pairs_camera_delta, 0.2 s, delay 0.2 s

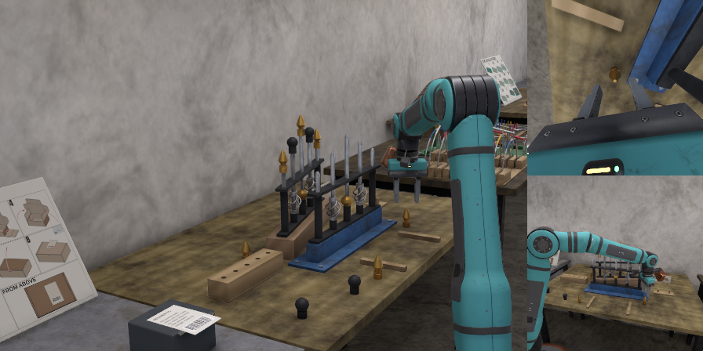R 436 71 2054, 3 97 23, -100 2 6, 48. Base. Camera 1410, -3 -97 -23

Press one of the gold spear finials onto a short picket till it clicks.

position x=+2 y=+52 z=+12 rotation rx=-0.2 ry=-0.1 rz=+0.0 | base forward=+0 left=+0 turn_left=+0.0
